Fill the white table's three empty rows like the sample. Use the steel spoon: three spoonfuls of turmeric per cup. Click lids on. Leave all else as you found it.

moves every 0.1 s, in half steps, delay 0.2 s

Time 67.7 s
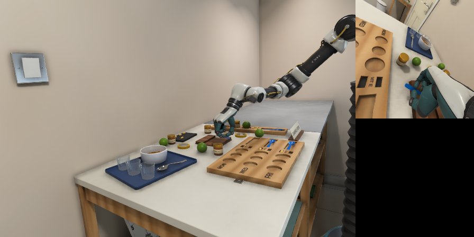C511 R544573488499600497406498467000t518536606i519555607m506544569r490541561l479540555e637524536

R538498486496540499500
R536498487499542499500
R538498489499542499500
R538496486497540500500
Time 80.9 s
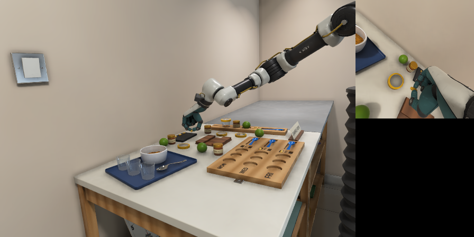C511 R509566498500600500417499556000t518536606i519555608m506544565r490541559l478541553e606503509

R572496408500504500500
R580498416500504500500
R585498423
R592498433499502499500
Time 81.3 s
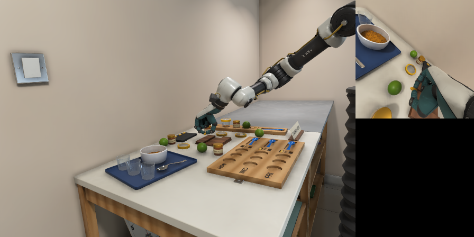C511 R525566476499600500420499560000t518536606i519555608m506544564r490542558l478542552e614513507

R598498441
R603500451
R609502456
R610504460
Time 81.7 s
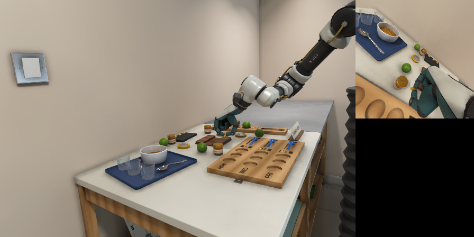C511 R542566465499600500420499560000t518536606i519555608m506544564r490542558l478542552e622521504

R609506462
R606516465
R599528467
R577542473
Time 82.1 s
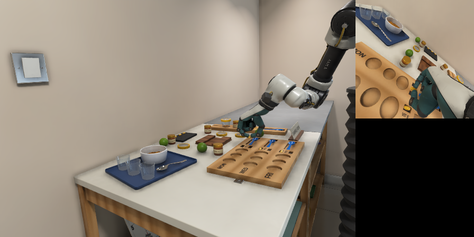C511 R564567458499600500420500560000t518536606i519555608m506544564r490542558l478542552e643533494

R547546481
R519534491
hold
hold
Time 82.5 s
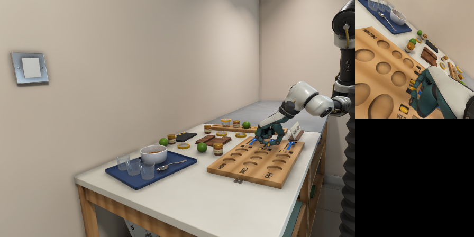C511 R578575453500600500420500560000t518536606i519555608m506544564r490542558l478542552e667539477

hold
hold
hold
hold
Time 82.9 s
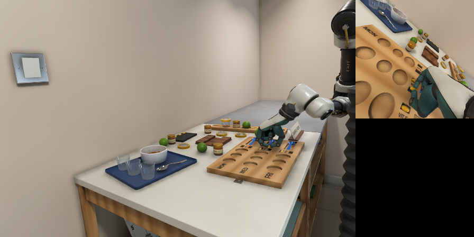C511 R578576453500600500420500560000t518536606i519555608m506544564r490542558l478542552e668539476

R497498497
hold
hold
hold
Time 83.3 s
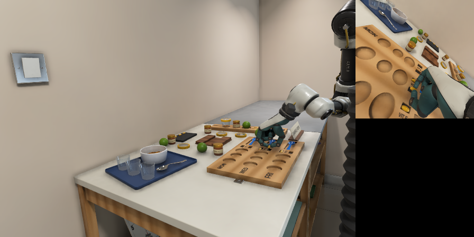C511 R578576453500600500420500560000t518536606i519555608m506544564r490542558l478542552e668539476

R500508500500506500500
R500516500500510500500
R500512500
hold
hold
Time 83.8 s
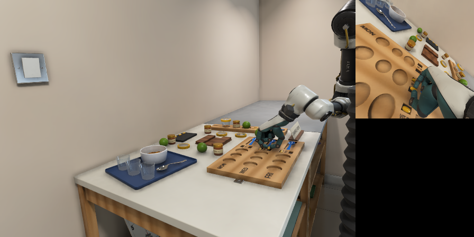C511 R578578454500600499422500563000t518536606i519555608m506544564r490542558l478542552e668540476

hold
Rt500502500
R500500497t500501500i500499499
Rt500499500i500501500
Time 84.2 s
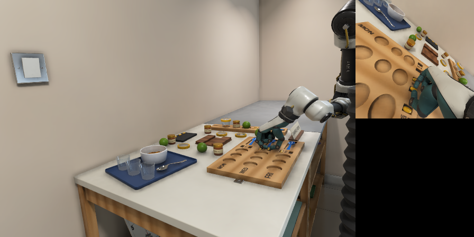C511 R578578454500600499423500564000t518535606i519555608m506544564r490542558l478542552e668540475

Rt500497500i500504500
Rt500495501i499505500
Rt500497500
Rt500499500
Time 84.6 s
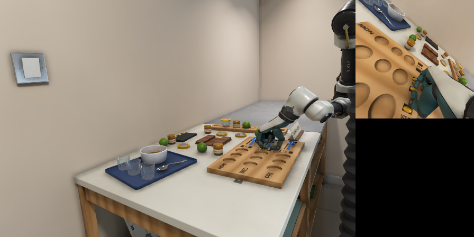C511 R578578454500600500423500564002t518533606i519557607m506544564r490542558l478542552e668540475

hold
R499494499i500501501
R496472499
R489446500t500498500i499505501m500500502r500500502l500499501
R466428507i499504500m500499505
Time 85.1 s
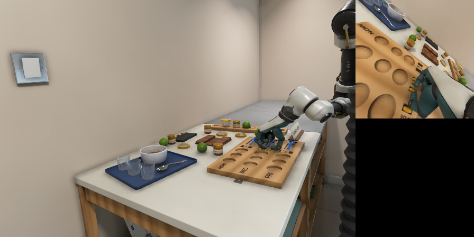C511 R577577454500600500423500564006t518532606i518560608m506544564r490542558l478542552e667540476

R440426515m500500506r500497504l501498503
R416438523m500500506r500497504l501498504
R402458526m500500505l501498503
R395476528r500500502l501499503
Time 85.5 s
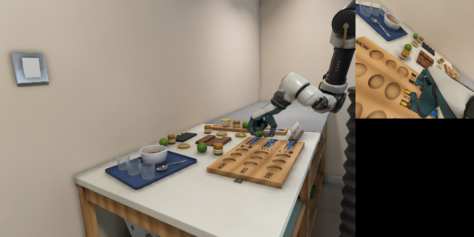C511 R569564457499600499423500564009t518530606i518564608m506544570r490540561l478540554e655538485

R396486529l500500502
R398490531r500501501
R398494534r500501501l500500501
R397496538r500501501l500500501
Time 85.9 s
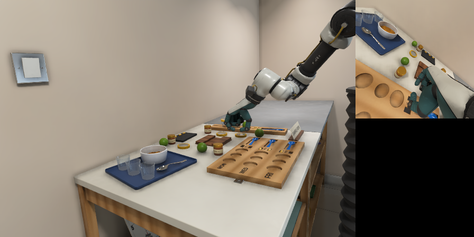C511 R548560464500600500423500564009t518530606i518565608m507544574r490539564l479538558e627522504

R401498545r500501501
R403496552r500500501l500501501
R409498557501498501500r500500501
R412498563
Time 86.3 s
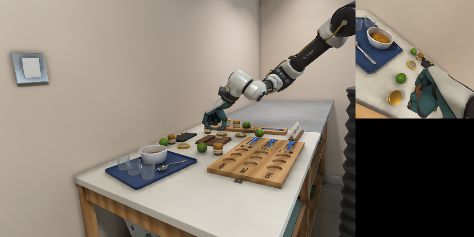C511 R527560473500600499423501564009t518530606i517565608m507544574r490540565l479539559e613513506

R418498568501498501500
R421498574
R424498576501496501500
R425498578
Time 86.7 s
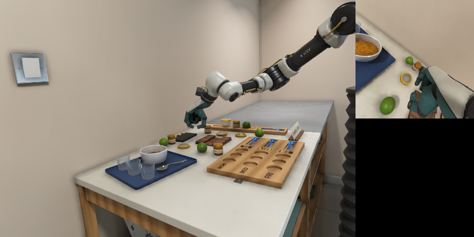C511 R509560486501600499423501563009t518530606i517565608m507544574r490540566l479539559e605511503

R429498573
R441500560501498501500
R456502544
R480502522
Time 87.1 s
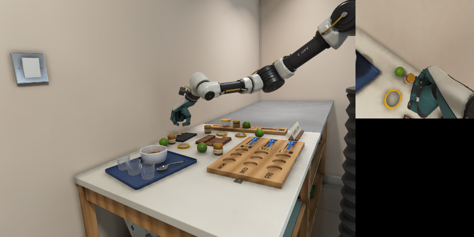C511 R494560502500600499422501562009t518530606i517565608m507544574r490540566l479539559e597512496

R496500504
hold
R506498497501498501500
hold
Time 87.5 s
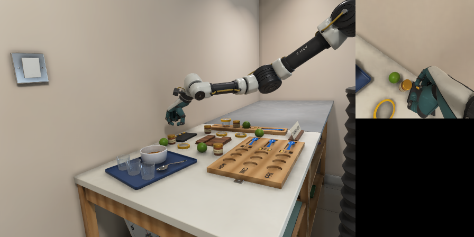C511 R489560507500600500421500562009t518530606i517565608m506544574r490540566l479539559e591512490

hold
R501496499
hold
hold
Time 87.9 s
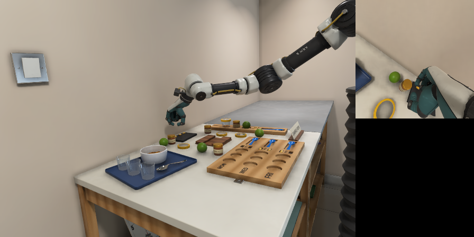C511 R490560507500600500421500561009t518530606i517565608m507544574r490540566l479539559e592512490

R504494498
Re496504502
Re496510507
Re495516512
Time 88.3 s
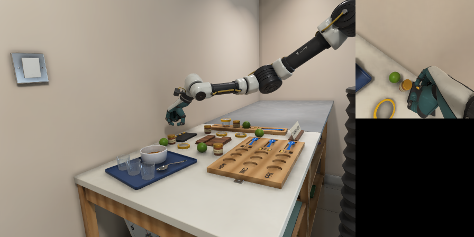C511 R490560507500600500421500561009t518530606i517565608m507544574r490540566l479539559e592512490

R501494499e496518516
R501492499e495518517
Re495518520
Re496516519
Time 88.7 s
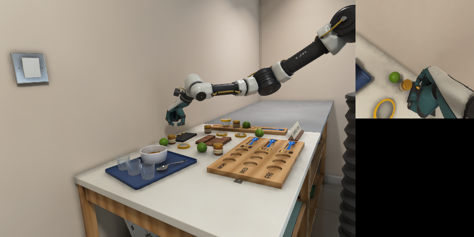C511 R490560507500600500421500561009t518530606i517565608m507544574r490540566l479539559e592515493

R504496498e495512514
Re496508510
R503496500e496506504
hold
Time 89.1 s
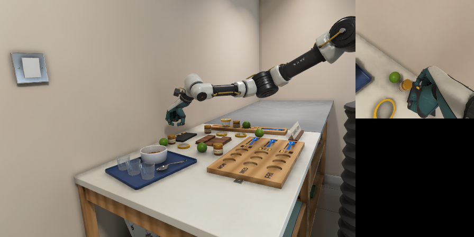C511 R490560507500600500421500561009t518530606i517565608m507544574r490540566l479539559e591518497

hold
hold
R504496498
hold
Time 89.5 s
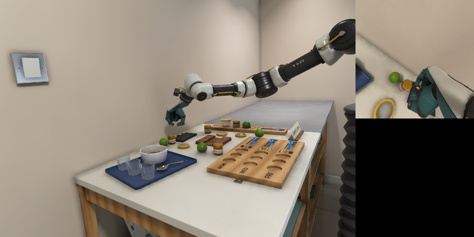C511 R490560507500600500421500561009t518530606i517565608m507544574r490540566l479539559e591518498

hold
R499498513501498501500
R497500535504496504500
R494508560507494510500
R492522577510494512500
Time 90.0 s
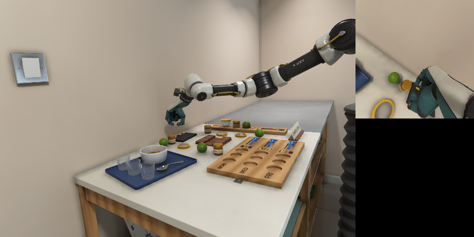C511 R489560508499600501420499560009t518530606i517565608m507544574r490540566l479539559e591518498

R491544574510494512500
R494562560507494510500
R497568535505496507500
R499558516503498506500
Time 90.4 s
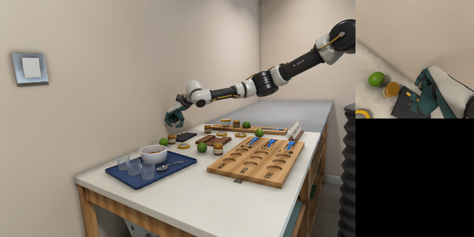C511 R487567523492599507418489557009t518530606i517565608m507544574r490540566l479539559e593517500

R503538503
R504514498
hold
hold
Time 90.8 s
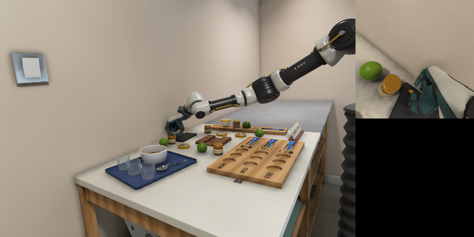C511 R486578527489599508418487555009t518530606i517565608m507544574r490540566l479539559e592523494

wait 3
R507494498
R508494500
hold
hold
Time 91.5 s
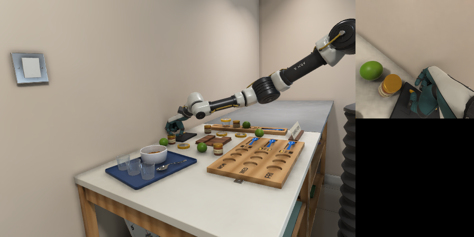C511 R486578527489599508418486555009t518530606i517565608m507544574r490540566l479539559e592524494

hold
R506506500
R508516500501500499500t500505500i501495500
R508514497
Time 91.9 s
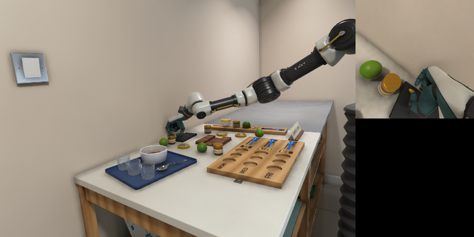C511 R486578527489599508418486555009t518530606i517565608m507544574r490540566l479539559e592523495

R506502497i501495500
Ri500495500
Ri500495500
Rt500501501i500495500
